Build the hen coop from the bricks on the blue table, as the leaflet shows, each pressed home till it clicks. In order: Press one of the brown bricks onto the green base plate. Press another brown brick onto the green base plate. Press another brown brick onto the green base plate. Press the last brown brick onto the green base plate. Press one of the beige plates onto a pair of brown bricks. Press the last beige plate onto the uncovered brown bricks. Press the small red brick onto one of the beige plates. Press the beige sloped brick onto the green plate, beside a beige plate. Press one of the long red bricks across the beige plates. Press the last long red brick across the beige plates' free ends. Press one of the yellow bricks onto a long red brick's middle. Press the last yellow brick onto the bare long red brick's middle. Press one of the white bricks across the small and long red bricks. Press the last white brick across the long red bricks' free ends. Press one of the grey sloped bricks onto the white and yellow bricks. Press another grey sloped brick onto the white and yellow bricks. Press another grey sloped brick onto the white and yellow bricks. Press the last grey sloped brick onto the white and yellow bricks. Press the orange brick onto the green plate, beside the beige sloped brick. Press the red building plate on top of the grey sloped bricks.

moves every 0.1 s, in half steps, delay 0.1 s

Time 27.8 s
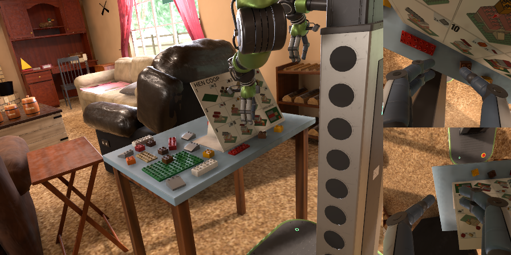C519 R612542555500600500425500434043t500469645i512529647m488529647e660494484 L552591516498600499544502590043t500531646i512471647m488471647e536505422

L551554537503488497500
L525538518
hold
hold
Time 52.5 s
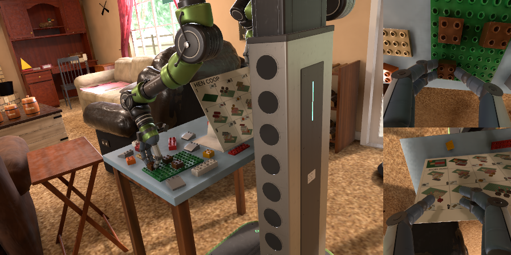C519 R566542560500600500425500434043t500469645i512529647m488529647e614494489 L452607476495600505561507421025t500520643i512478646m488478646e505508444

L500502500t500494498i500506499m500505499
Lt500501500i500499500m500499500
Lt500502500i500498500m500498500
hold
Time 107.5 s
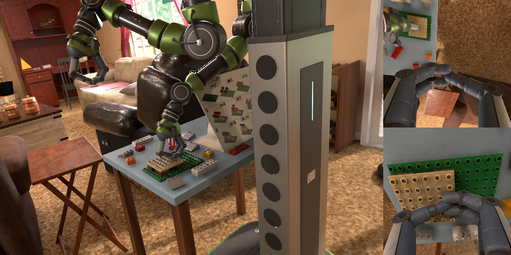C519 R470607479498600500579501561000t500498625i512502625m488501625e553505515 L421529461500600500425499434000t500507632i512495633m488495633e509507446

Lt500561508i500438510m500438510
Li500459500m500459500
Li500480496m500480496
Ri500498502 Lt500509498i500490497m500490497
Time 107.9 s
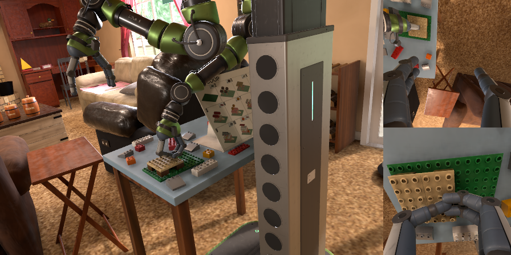C519 R470607479498600500579501561000t500498625i512502625m488501625e553505515 L421529461500600500425500434119t500570647i512434649m488434649e509507446

hold
R513520504 L500504506t500494500i500503499m500503499
R507506501 L502520521t500488500i500511500m500511500
R503492500 L506538544i500511499m500511499
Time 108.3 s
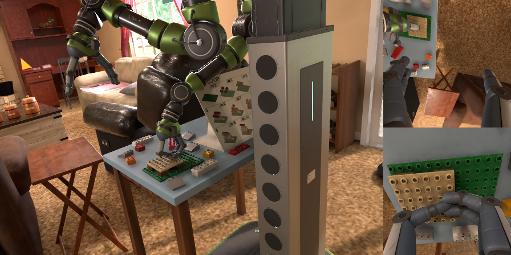C519 R470607479499600500579501561000t500498626i512502625m488501625e553505515 L421529461500600500425499434123t500571646i512431647m488431647e509507446

R503484500 L511558576t500491499i500510499m500510499
R504474501 L517568604500498500500t500490499i500510499m500511499
R504460501i500496498m500496498 L521572624t500489500i500512500m500512500
R513444504501500501500t500505497i500496498m500496498 L523570634t500489500i500513500m500513500
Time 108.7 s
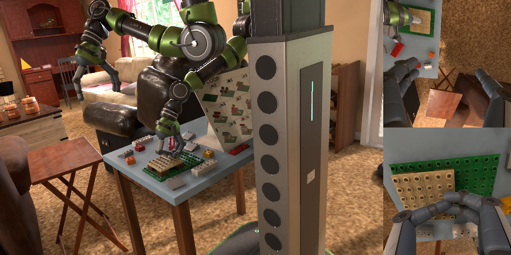C519 R470604479500600500579500561000t500498627i512503629m488503629e555506516 L423539474500600499425499434095t500557646i512445646m488445646e506508444

R533426509 L521568638503498500500t500488500i500513500m500513500
R560414518 L521570638503496500500t500489500i500512500m500513500
R592420531501498501500m500496499 L521574635t500489500i500512500m500512500
R616436543i500496499 L522584628501496499500t500488500i500512500m500511500
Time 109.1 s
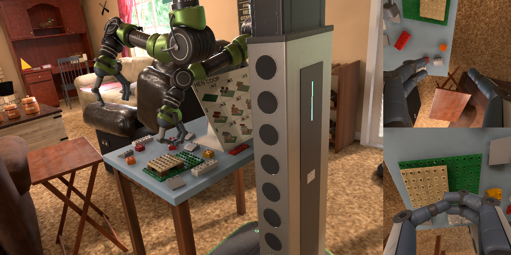C519 R476591481499600501579500562000t500498627i512503629m488503629e570509522 L426552498500600499426499433066t500543646i512460646m488461646e496509449

R633456551t500504498 L519596617t500489500i500505500m500505500
R642472556i500497499m500497499 L519608603503496500500t500495500i500505500m500505500
R645482559501500499500t500503499i500498499m500498499 L514622584i500501500m500501500
R642486562t500502499 L511632565503498500500t500495499i500505500m500505500
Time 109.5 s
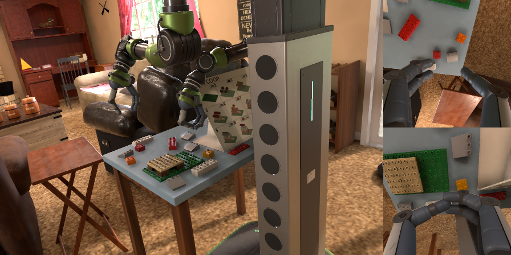C519 R498583490498600501578501562000t500497628i512503629m488503629e595507531 L429569518500600499427499431047t500533646i512469646m488469646e489508460

R635488564 L506636544t500498499i500501500m500501500
R622488563499502499500i500498499m500498499 L505630527t500493498i500505499m500505499
R597490555 L503608514t500501500i500499500m500499500
R566492540499502499500 L503576506i500499500
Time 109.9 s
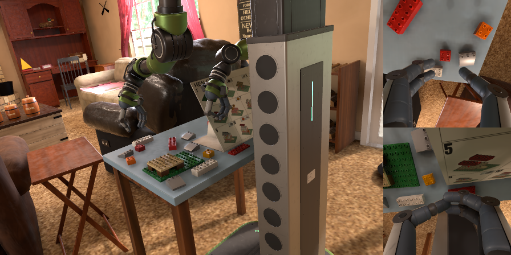C519 R521581501499600501579501562000t500497628i512503630m488503629e616500536 L430592526500600499428500431039t500528644i512472646m488472646e484506470

R536496523 L500540500
L500518497
hold
L500500497
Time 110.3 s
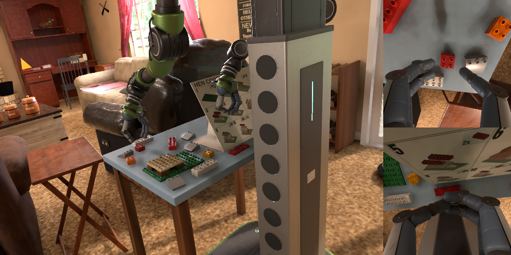C519 R527580506499600500579501561000t500497628i512503630m488503629e621497535 L430599527500600500428500431043t500531645i512471646m488470646e482506472

hold
hold
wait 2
R500502497
hold
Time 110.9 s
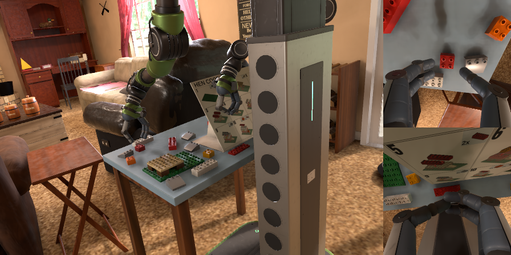C519 R527580506499600500579500561000t500497628i512503630m488503630e621498535 L430599526500600500428500431043t500531645i512471646m488470646e482506472

hold
hold
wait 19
L501514499500498500500
L501528499
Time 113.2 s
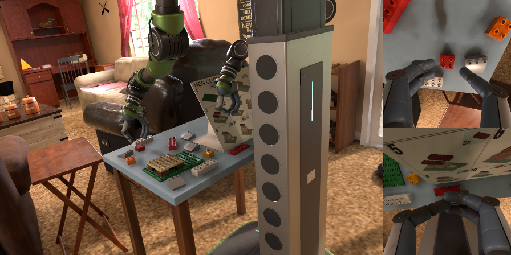C519 R527581505499600500579500561000t500497628i512503630m488503630e621498535 L430599526500600500428500431043t500531645i512471646m488470646e482506472

L501540499
L501540499500498500500
L500532500
L501520499
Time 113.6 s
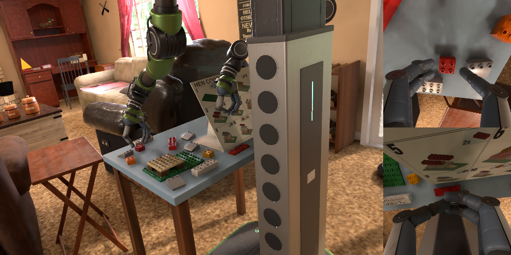C519 R527581505499600500579500561000t500497628i512503630m488503630e621498535 L430606527500600500428500430043t500531645i512471646m488470646e480504476

L501510499
hold
hold
Lt500497500i500504500m500504500
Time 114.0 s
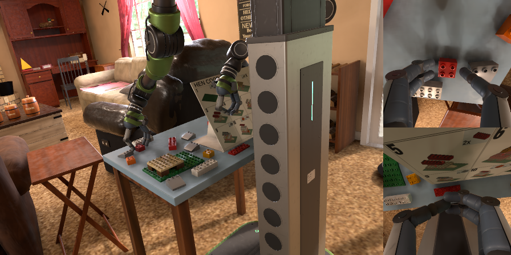C519 R527581505499600500579500561000t500497628i512503630m488503630e621498535 L430608527500600500429500430043t500531645i512471646m488470646e479504477

Lt500489500i500511500m500512500
Lt500489500i500511500
Lt500489500i500510500m500510500
Lt500493497i500505498m500505498
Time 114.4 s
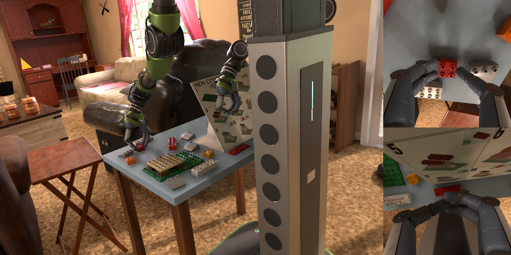C519 R527581505499600500579500561000t500497628i512503630m488503630e621498535 L430608527500600500429500430028t500523646i512478647m488478647e479504477

Lt500481491i500514494m500515494
Lt500470483i500523489m500524489
Li500524490
Lt500471486i500526490m500526489
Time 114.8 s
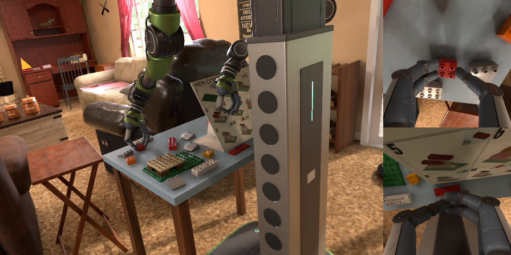C519 R527581505499600500579500561000t500497628i512503630m488503630e621498535 L430608527500600500429500430025t500520643i512478646m488478646e479504477

hold
Li500526489
Lt500472487
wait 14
Lt500473488i500527489m500527488
hold
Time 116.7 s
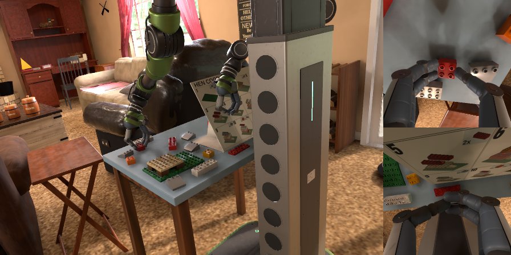C519 R527581505499600500579500561000t500497628i512503630m488503630e621498535 L430608527500600500429500430025t500520643i512478646m488478646e479504477

hold
hold
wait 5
L500486497
L500472497
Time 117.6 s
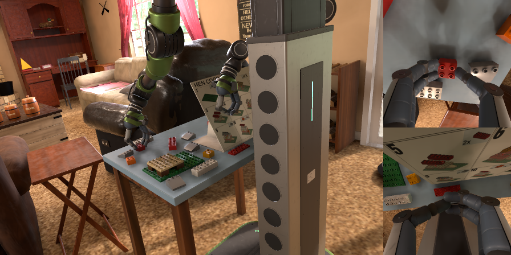C519 R527581505499600500579500561000t500497628i512503630m488503630e621498535 L430608527500600500429500430025t500521644i512479646m488479646e479504477

L500458497
L503450494
L511446477500502500500
L521444457503504500500
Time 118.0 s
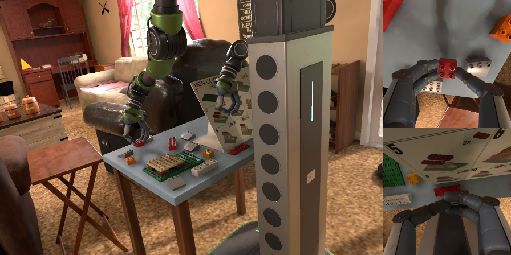C519 R527581505499600500579500561000t500497628i512503630m488503630e621498535 L430601526500600500429500430025t500521644i512479646m488479646e483506471

L532452431503506500500
L540460411503506500500
L546470395501506499500
L550478388503506497500
